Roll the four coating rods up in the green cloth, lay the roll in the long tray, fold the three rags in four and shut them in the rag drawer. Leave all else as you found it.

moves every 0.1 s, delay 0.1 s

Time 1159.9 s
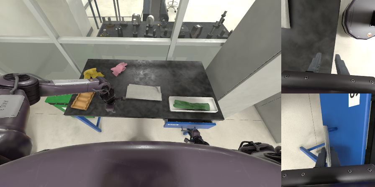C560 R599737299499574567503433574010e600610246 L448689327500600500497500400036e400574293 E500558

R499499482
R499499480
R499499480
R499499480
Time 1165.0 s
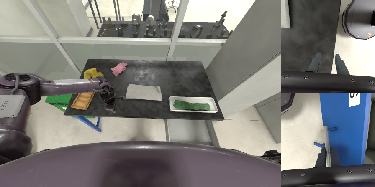C560 R597737248499574567503433574010e596614221 L449689327500600500497500400036e401575293 E500558

R499499492
R499499492
R499499492
R499499493
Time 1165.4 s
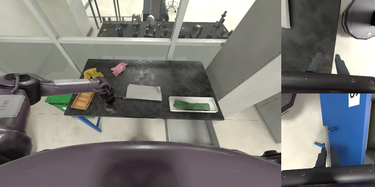C560 R597737245499574567503433574010e594615219 L449689327500600500497500400036e401575293 E500558

R499499492
R499499492
R499499492
R499499492
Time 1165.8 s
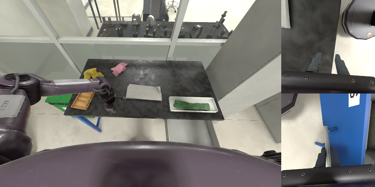C560 R597737243499574567503433574010e593615218 L449689327500600500497500400036e401575293 E500558

R499499492
R499499492
R499499492
R499499492
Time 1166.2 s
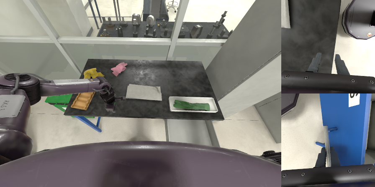C560 R597737240499574567503433574010e592615216 L449689327500600500497500400036e401575293 E500558

R499499492
R499499492
R499499492
R499499492
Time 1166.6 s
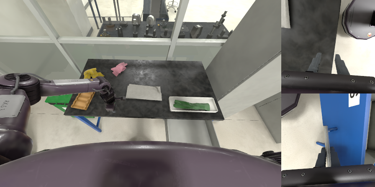C560 R597737238499574567503433574010e590616215 L449689327500600500497500400036e401575293 E500558

R499499492
R499499492
R499499492
R499499492
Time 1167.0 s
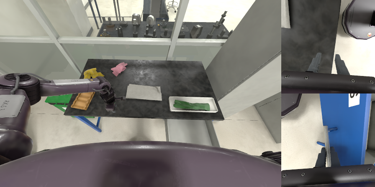C560 R597737236499574567503433574010e589616213 L449689327500600500497500400036e401575293 E500558

R499499492
R499499492
R499499492
R499500492
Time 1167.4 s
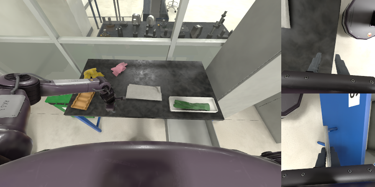C560 R597737233499574567503433574010e587617211 L449689327500600500497500400036e401575293 E500558

R499500492
R499500491
R499500491
R499500492
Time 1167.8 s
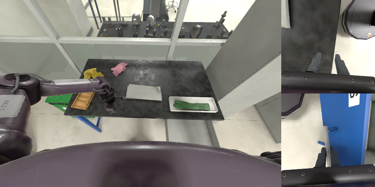C560 R597737231499574567503433574010e583618208 L449689327500600500497500400036e401575293 E500558

R499499493
R499499494
hold
hold
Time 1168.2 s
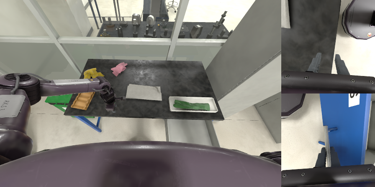C560 R597737229499574567503433574010e580618207 L449689327500600500497500400036e400575293 E500558

R499499497
hold
hold
R499499498500500500524
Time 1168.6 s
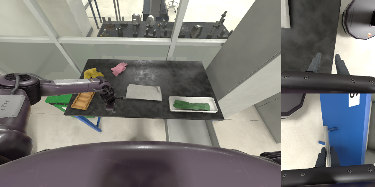C560 R597737229499574567503433574010e580618207 L449689327500600500497500400036e401575293 E500558

hold
hold
hold
hold
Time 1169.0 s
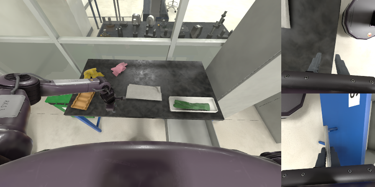C559 R597736228499575567502433575023e581618207 L449689328500600500497500400036e401575293 E500558

R500500499
hold
hold
hold
hold
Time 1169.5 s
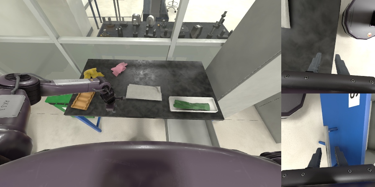C559 R597736228499575567503433575034e580618207 L449689328500600500497500400036e401575293 E500558

R500499497
R500498494
R500496490
R500494488
R499490487
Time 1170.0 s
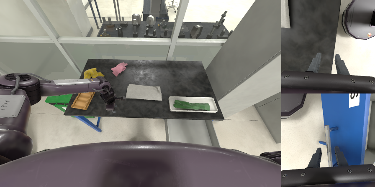C559 R597735226499574567503433574034e580618205 L449689328500600500497500400036e401575293 E500558

R500487488500500500503
R501485491500501501500
R500483495499502501505
R499480498496504502500
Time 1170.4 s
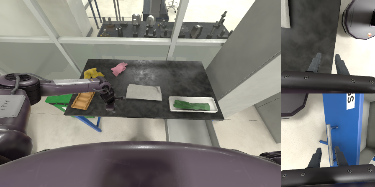C559 R597729221500575566504434575039e594611208 L449689328500600500497500400036e401575293 E500558

R499478500493506504500
R498475501491508506500
R497469503490509507500e540465527
R495465505490509507505e536461528
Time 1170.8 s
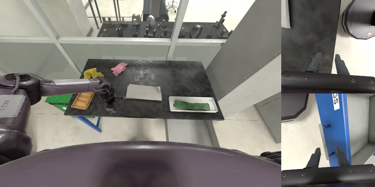C559 R597719222501582557516444581039e613597218 L449689328500600500497500400036e401575293 E500558

R494466505490509507500
R493469507491511507500
R493474509492512506500
R493479512493514506500
